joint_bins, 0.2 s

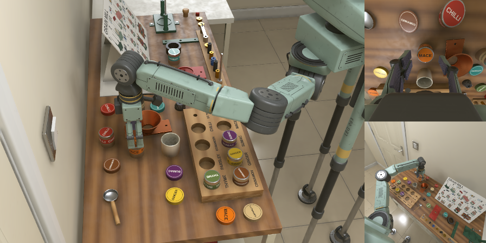R joints -39 109 86 82 -109 -96 -30, 788 -44 937, 0 -1 -100, -26 -97 1, 64. Torso joints 589. Base. Camera 999 794 1817, -29 -66 -70, -92 39 1

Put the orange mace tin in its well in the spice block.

127 124 130 131 131 131 127 137 128 128 128 128
